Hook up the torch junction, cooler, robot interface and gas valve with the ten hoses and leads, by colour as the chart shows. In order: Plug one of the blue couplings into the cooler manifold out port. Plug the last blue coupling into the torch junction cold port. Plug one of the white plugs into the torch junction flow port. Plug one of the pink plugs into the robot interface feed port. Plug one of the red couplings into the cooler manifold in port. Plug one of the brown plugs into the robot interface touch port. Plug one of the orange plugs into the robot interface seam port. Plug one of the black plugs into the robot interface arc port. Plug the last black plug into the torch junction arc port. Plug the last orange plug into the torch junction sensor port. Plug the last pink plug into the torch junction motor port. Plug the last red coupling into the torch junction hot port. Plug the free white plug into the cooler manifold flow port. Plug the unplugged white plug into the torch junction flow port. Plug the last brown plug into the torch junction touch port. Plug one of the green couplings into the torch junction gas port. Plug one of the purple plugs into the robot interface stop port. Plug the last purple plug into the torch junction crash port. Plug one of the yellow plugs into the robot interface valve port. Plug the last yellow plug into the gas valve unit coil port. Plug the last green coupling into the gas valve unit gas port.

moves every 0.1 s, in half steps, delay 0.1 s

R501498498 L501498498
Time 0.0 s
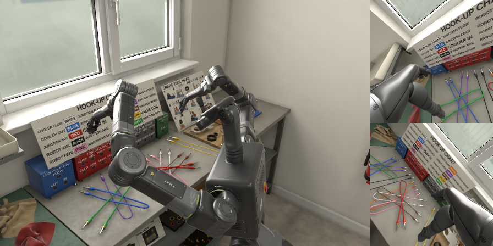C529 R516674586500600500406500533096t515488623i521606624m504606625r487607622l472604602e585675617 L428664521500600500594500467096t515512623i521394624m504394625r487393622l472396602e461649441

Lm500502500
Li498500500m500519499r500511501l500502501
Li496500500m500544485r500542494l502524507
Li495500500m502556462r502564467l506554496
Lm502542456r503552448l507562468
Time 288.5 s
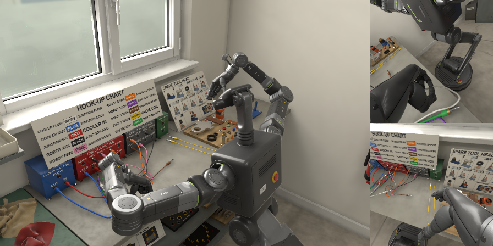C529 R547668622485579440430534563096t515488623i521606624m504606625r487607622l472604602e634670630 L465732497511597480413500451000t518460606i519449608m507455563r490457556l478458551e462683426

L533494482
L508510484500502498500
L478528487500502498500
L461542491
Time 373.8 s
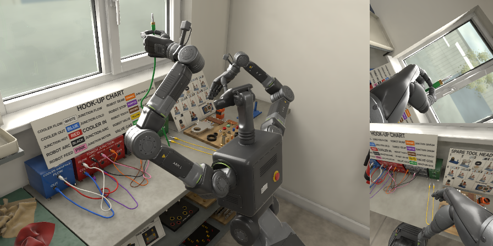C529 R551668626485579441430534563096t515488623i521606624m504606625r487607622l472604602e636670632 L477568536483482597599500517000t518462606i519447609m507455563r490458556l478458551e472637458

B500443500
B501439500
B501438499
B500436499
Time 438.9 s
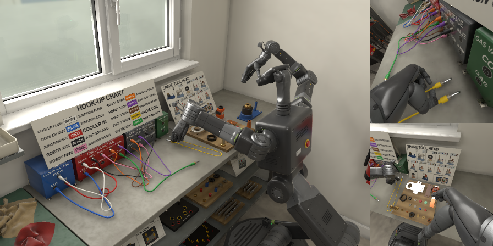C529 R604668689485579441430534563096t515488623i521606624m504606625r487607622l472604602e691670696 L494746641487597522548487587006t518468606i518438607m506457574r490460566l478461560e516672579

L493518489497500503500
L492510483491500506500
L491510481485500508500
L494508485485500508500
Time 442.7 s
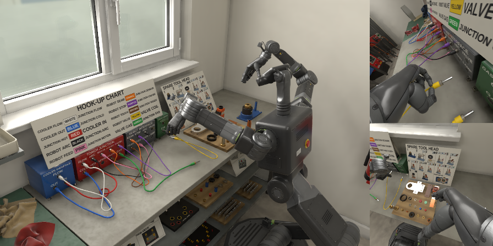C529 R604668689485579440430534563096t515488623i521606624m504606625r487607622l472604602e691670696 L487730630486599510556500583000t517462606i520446608m506455563r490457556l478458550e515664571

L453504501497502497500
L465512508
L478510509500498500500
L486504503
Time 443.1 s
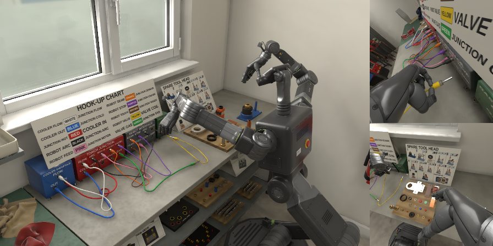C529 R604668689485579440430534563096t515488623i521606624m504606625r487607622l472604602e691670696 L478731629490599508559499581000t517462606i520446608m506455563r490457556l478458550e515666571

hold
L500498498
L500498498
hold
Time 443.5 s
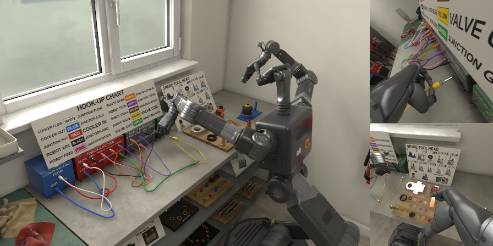C529 R605668689485579441430534563096t515488623i521606624m504606625r487607622l472604602e691670696 L476731630490599508558499582000t517462606i520446608m506455563r490457556l478458550e515667572

hold
L500498498
L496498501500502502500
L493498506503504503500
L488498509503504505500
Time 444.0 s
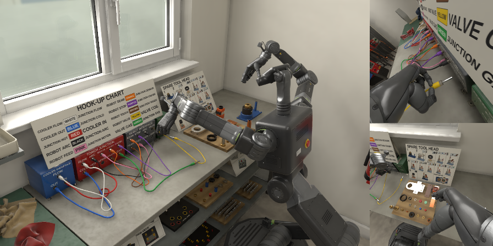C529 R604668689485579440430534563096t515488623i521606624m504606625r487607622l472604602e691670696 L475732631489599508559500581000t517462606i520445608m506455563r490457556l478458550e515667573

L484498510503504505500
L484498510503504503500
L485498508
L489498507
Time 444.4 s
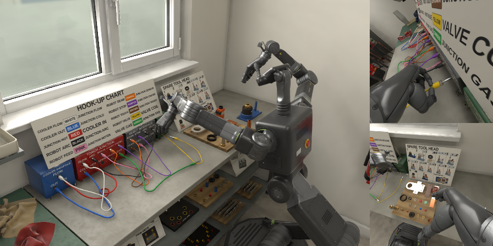C529 R604668689485579440430534563096t515488623i521606624m504606625r487607622l472604602e691670696 L472732633487599511561500579000t517462606i520445608m506455563r490457556l478458550e515667574

L489498507
L491498506
L493498504
hold
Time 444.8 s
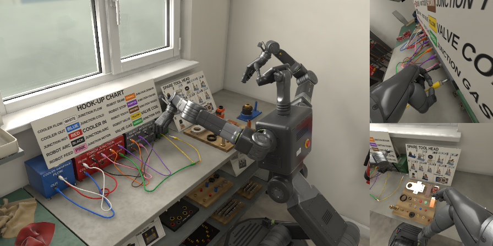C529 R604668689485579441430534563096t515488623i521606624m504606625r487607622l472604602e691670696 L470732635487599511561500579000t517462606i520446608m506455563r490457556l478458550e516669576

hold
Lt502485491i502515490
Lt503482489i503517488
Lt503480487i503520485
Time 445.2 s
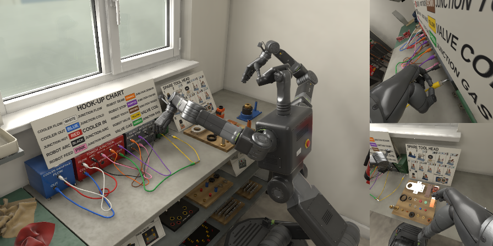C529 R605668689485579441430534563096t515488623i521606624m504606625r487607622l472604602e691670696 L470732635487598511561500579000t517462606i519446608m506455563r490457556l478458550e516669576

L500498498t503484491i503516489m500500499
Lt503486492i503514490
Lt503484490i503517488
hold
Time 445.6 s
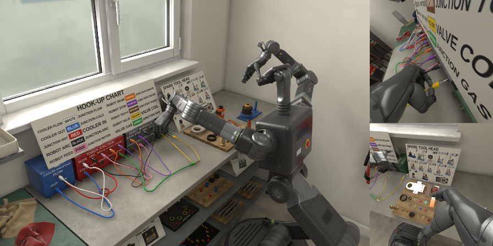C529 R605668689485579440430534563096t515488623i521606624m504606625r487607622l472604602e691670696 L470732635486598511561500579000t517462606i519446609m506455562r490457556l478458550e516669576

Lt503483490
L498496500500500502500t504480487i504520485m500500501
L495496503t504478484i505522482
L489494507503500503500t505475482i506524480
L487496507t505474481i506525479
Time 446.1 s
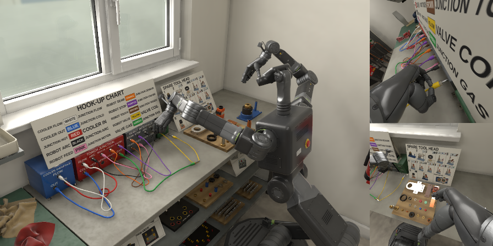C529 R605668689485579441430534563096t515488623i521606624m504606625r487607622l472604602e691670696 L470731636486598511561500579000t517462606i519446609m506455563r490457556l478458550e516669577

L485496508502500501500
L485498508502500501500t505474480
L486496510
L484498512
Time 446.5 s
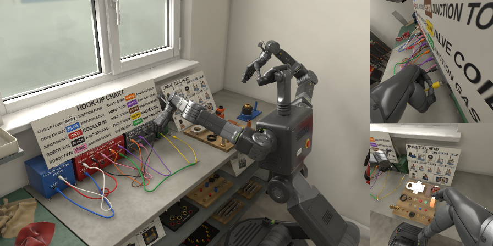C529 R605668689485579441430534563096t515488623i521606624m504606625r487607622l472604602e691670696 L468731637485598512561500579000t516461606i519446609m506455563r490457556l478458550e517670578

L488498509
hold
hold
hold
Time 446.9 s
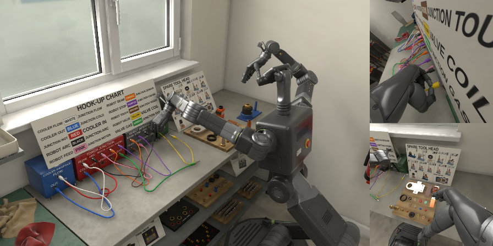C529 R604668689485579440430534563096t515488623i521606624m504606625r487607622l472604602e691670696 L467731638484598512561500579000t516461607i519446609m506455563r490457556l478458550e517671580

hold
L493498504
L489498507
L487498507
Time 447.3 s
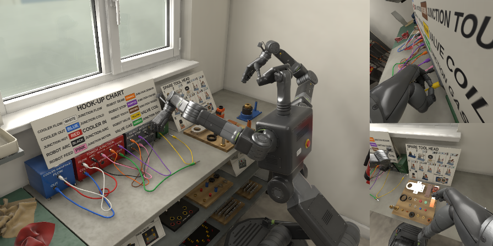C529 R605668689485579441430534563096t515488623i521606624m504606625r487607622l472604602e691670696 L466731639484598512561500579000t516461606i519446609m506455563r490457556l478458550e518671580

L487498507
L489498505
L492498502i507526477
L498498499
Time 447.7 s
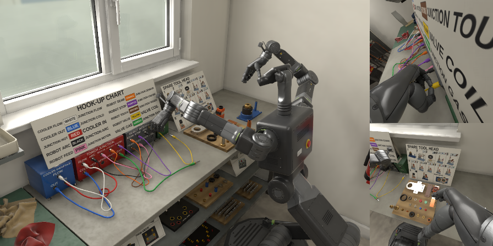C529 R605668689485579441430534563096t515488623i521606624m504606625r487607622l472604602e691670696 L466731639484598512561500579000t516461607i519446609m506455563r490457556l478458550e518672581

L501498496
L503498495
hold
hold
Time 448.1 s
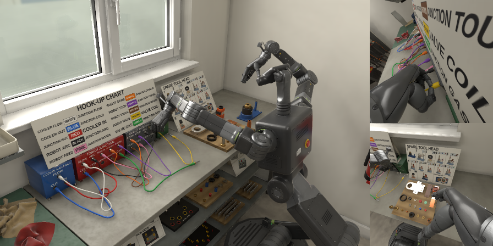C529 R604668690485579440430534563096t515488623i521606624m504606625r487607622l472604602e691670696 L466731639484598513561500579000t516461607i519446609m506455563r490457556l478458550e517671579

Lt505477483i506523481m500500499
Lt504481487i505520485m500499498r500499498l500499499
Lt503485491i503516489
Lt503486491r500499499
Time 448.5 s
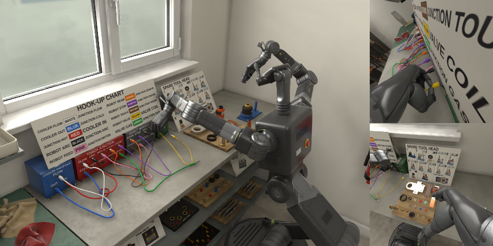C529 R604668689485579440430534563096t515488623i521606624m504606625r487607622l472604602e691670696 L466731639484598513561500579000t516461607i519446609m506455561r490456555l478457550e517671579

L500498498t502491494i502510493m500501503r500501502l501502502
L498498500t501500498i500499497m500502508r500504505l501503505
Lt500507501i498491499m500502512r500503510l501503508
Lt500508500i497490499m500501509r500502509l500502505
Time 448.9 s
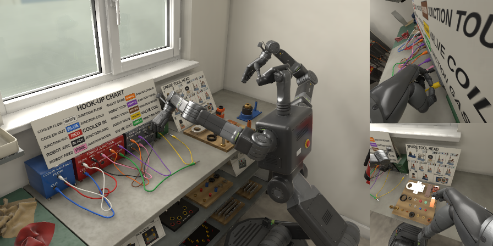C529 R605668689485579441430534563096t515488623i521606624m504606625r487607622l472604602e691670696 L466731638484598513561500579000t517462606i520445608m506456566r490459558l478460553e517671579

Lt500509501i498491500m500500506
L500496498t500504500i499497500l500500502
L501486496t500501500r500500501
L503474495i500501500
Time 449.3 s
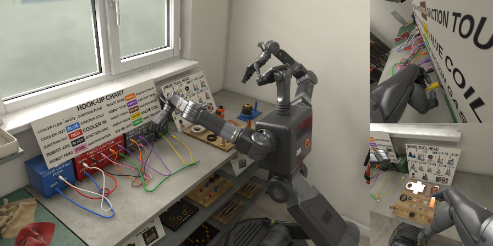C529 R604668689485579440430534563096t515488623i521606624m504606625r487607622l472604602e691670696 L466731639484598513561500579010t517471607i518435608m506456574r490460565l478461558e518671580

L513458487500502500500l501500501
L528446481500506500500l501500501
L552440484502508501500
L573446495502510501500
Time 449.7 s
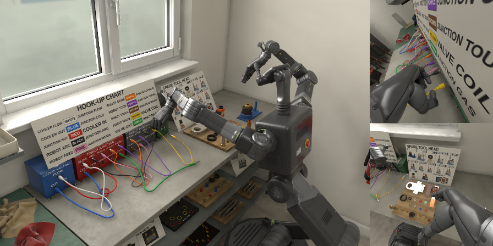C529 R604668689485579440430534563096t515488623i521606624m504606625r487607622l472604602e691670696 L470723637484598513563500578009t517470607i518436608m506457574r490460566l479461559e517666577

L591462519500512502500
L598480540500514500500
L595500551500514500500
L582510548500510500500
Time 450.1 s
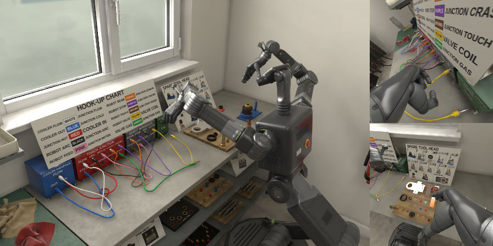C529 R605668689485579440430534563096t515488623i521606624m504606625r487607622l472604602e691670696 L487716642484597516569500572009t517470607i518436608m506457574r490460566l479461559e519659574

L557514534500508500500
L535512518e515498521
L516508506e509498510
L509502502
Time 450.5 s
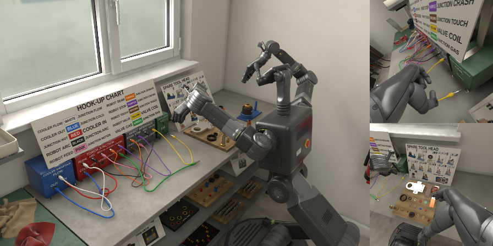C529 R604668689485579440430534563096t515488623i521606624m504606625r487607622l472604602e691670696 L497719648484597516572500569009t517470607i518436608m506457574r490460566l479461559e523658580

hold
L501500498500502500500
hold
L499498496
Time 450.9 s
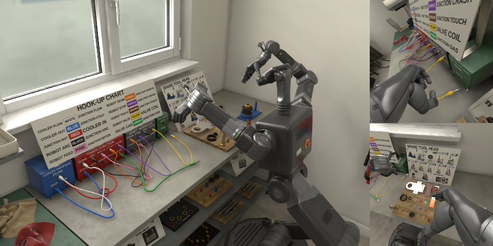C529 R605668689485579441430534563096t515488623i521606624m504606625r487607622l472604602e691670696 L498720649485597516573500569009t517470607i518436608m506457574r490460566l479461559e523658581

hold
hold
L500508498
L496522501
L493544506
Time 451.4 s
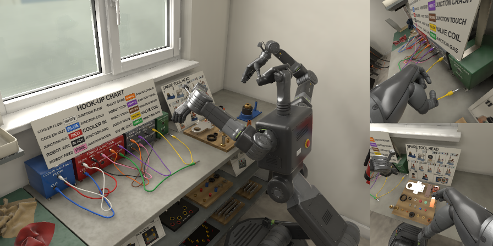C529 R605668689485579440430534563096t515488623i521606624m504606625r487607622l472604602e691670696 L498720649485597516573500568009t517470607i518436608m506457574r490460566l479461559e523658581

L490558509
L490570511
L488572511
L488572511
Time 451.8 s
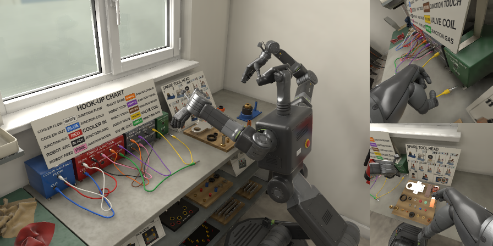C529 R604668689485579440430534563096t515488623i521606624m504606625r487607622l472604602e691670696 L496731651485598516573500568009t517470607i518436608m506457574r490460566l479461559e522665584

L490566509
L493558506
L496548501
L498538499
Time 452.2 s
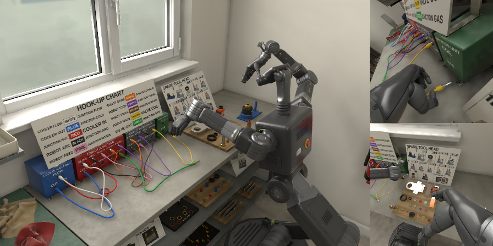C529 R604668689485579441430534563096t515488623i521606624m504606625r487607622l472604602e691670696 L494743653485598516573500568009t517470607i518436608m506457574r490460566l479461559e522673588

L500528498
L500520498e494528501
L501512498e493524498
L501508498
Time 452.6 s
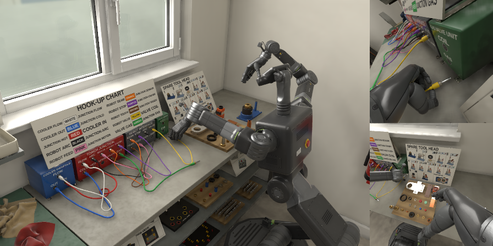C529 R604668689485579441430534563096t515488623i521606624m504606625r487607622l472604602e691670696 L494750653485598516573500568009t517470607i518436608m506457574r490460566l479461559e522677589

L500500498
hold
hold
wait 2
L501494496t500495500i500505500
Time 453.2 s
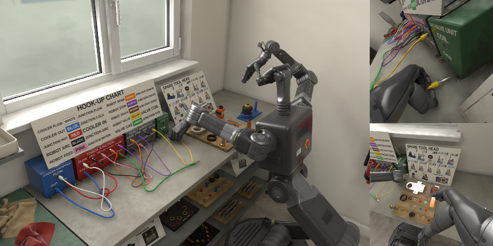C529 R605668689485579440430534563096t515488623i521606624m504606625r487607622l472604602e691670696 L494752653485597516573500568009t517470606i518436608m506457574r490460566l479461559e521679588

L503490495
Li500505500
Li500505500
Li500505500
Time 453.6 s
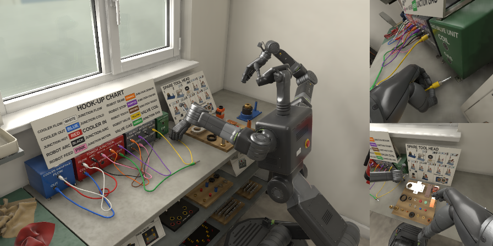C529 R604668689485579440430534563096t515488623i521606624m504606625r487607622l472604602e691670696 L494751653485597516573500568002t517465606i518441608m506457574r490460566l479461559e521679588

Lt500499500i500505500
Lt500498500i501505500
L500496498t501497500i501505499
L500486498t501497498i501504497
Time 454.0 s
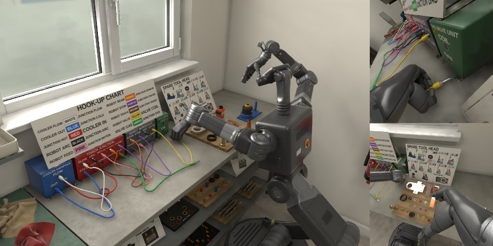C529 R604668689485579441430534563096t515488623i521606624m504606625r487607622l472604602e691670696 L494751653485597516573500568000t517464607i519446609m506457574r490460566l479461559e521679588

L501474496t502487491i503513490m500500498r500500498l500500498
L508452490t503478484i505520483m500500497r500500497
L517436484500502500500t504474481i506523480m500500497l501500497
L518432481i506523481m500500497r500500497
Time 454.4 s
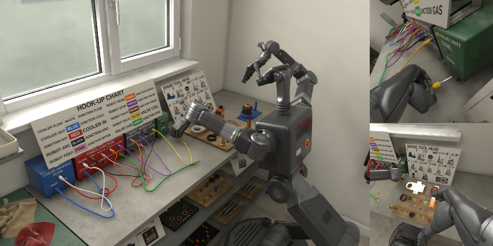C529 R604668689485579440430534563096t515488623i521606624m504606625r487607622l472604602e691670696 L495745652485597516573500568000t518463605i519447607m506456572r490460564l479461557e521676587

L516444482t504476483m500500497r500500497l501499498
L509468487t504475482i506524480m500500497l500500498
Lm500500497r500500497l500500498
hold
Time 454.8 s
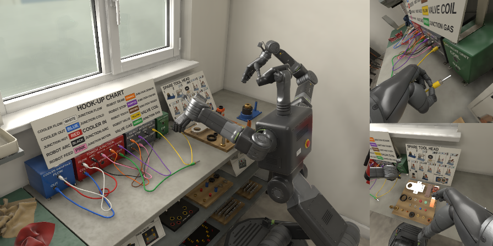C529 R605668689485579441430534563096t515488623i521606624m504606625r487607622l472604602e691670696 L498736649485597516574500568000t518462606i519447608m507456569r490460561l479460555e520669583

Li506525479m500500497r500499497l500499498
hold
L497494497500498500500t503474481m500500497l500499498
L491490496500496498500i506525478m500499498r499499498
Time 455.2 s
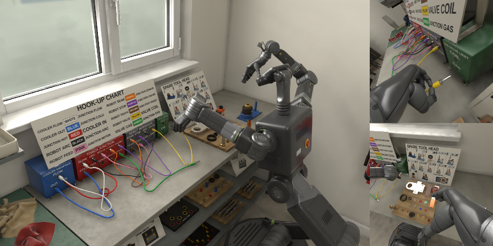C529 R604668689485579440430534563096t515488623i521606624m504606625r487607622l472604602e691670696 L498736650485598516573500568000t518462606i519447609m507456565r491459558l479459553e520669583

L480486494497494497500
L471480492497492497500
L471480492497490497500t504474480m500499499r500498499l500499499
L476482495497492497500
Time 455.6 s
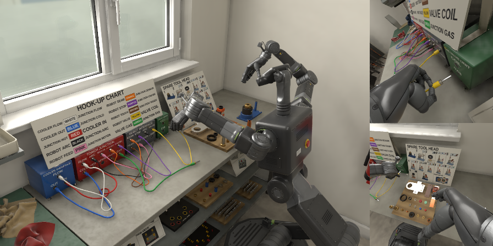C529 R604668689485579441430534563096t515488623i521606624m504606625r487607622l472604602e691670696 L494733649486598514570500571000t518462606i519447609m507455563r490459556l479459551e520669583

L485488497
hold
L497496497
hold
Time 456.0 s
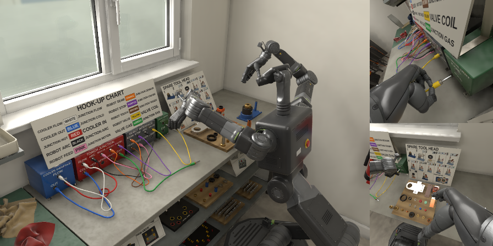C529 R604668689485579440430534563096t515488623i521606624m504606625r487607622l472604602e691670696 L491732649487598512568500573000t518462606i519447609m507454563r490457556l478458551e521669584

L499498496500498500500
hold
hold
L496496501
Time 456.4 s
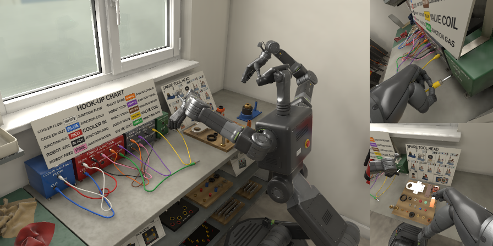C529 R604668689485579440430534563096t515488623i521606624m504606625r487607622l472604602e691670696 L491732648487598512568500574000t518462606i519447609m507454563r490457556l478458551e521669584

L493496504
L488496509
L486498510
L486498510
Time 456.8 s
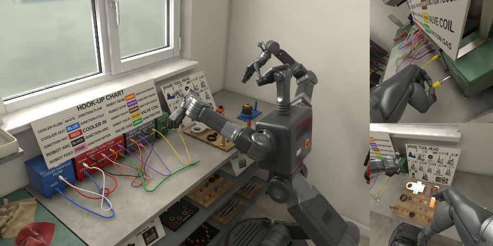C529 R605668689485579441430534563096t515488623i521606624m504606625r487607622l472604602e691670696 L489731650487598512568500574000t518462606i519447609m507454563r490457556l478458551e522670586

L487498507
L487496507
L489496507
L491496506
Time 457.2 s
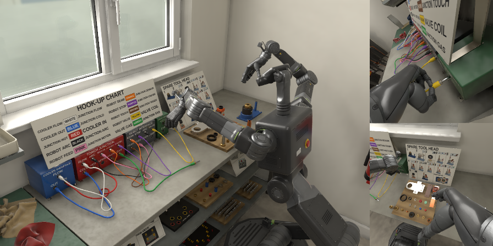C529 R604668689485579440430534563096t515488623i521606624m504606625r487607622l472604602e691670696 L486731652487598512568500574000t518462606i519447609m507454563r490457556l478458551e523671588

L493498504
hold
hold
hold
L496498501
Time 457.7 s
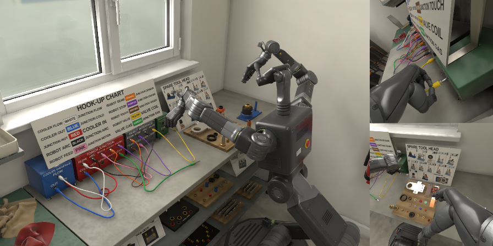C529 R605668689485579441430534563096t515488623i521606624m504606625r487607622l472604602e691670696 L485731653487598512568500574000t518462606i519447609m507454563r490457556l478458551e524672589

L493496504500496502500
L489496507
L485496508502496501500
L485498508502496500500
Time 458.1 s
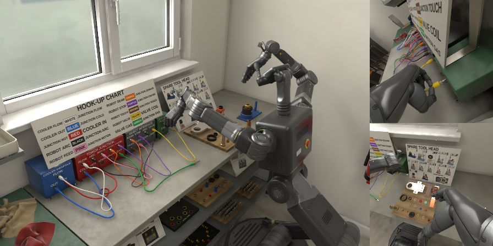C529 R605668689485579441430534563096t515488623i521606624m504606625r487607622l472604602e691670696 L484731654486598512566500575000t518462606i519447609m507454563r490457556l478458551e525673591

L485496508
L484496510
L484496510500498502500
L487496507
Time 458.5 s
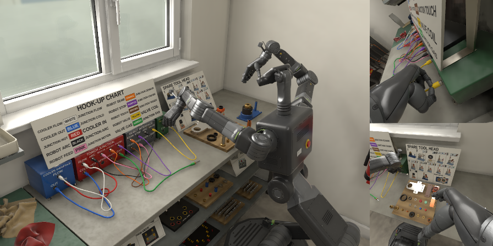C529 R605668689485579441430534563096t515488623i521606624m504606625r487607622l472604602e691670696 L482731655487598512565500576000t517462606i519447609m507454563r490457556l478458551e526675593

hold
hold
hold
L492496502
L489498507
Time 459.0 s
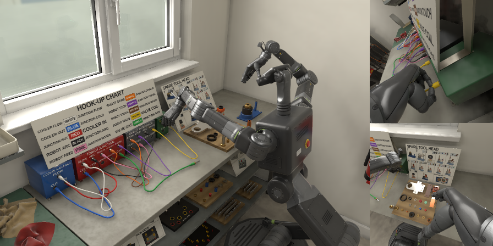C529 R605668689485579441430534563096t515488623i521606624m504606625r487607622l472604602e691670696 L482731656486598511565500576000t517462606i519447609m507454563r490457556l478458551e528676595

L487498507
hold
L489498505
L492498502
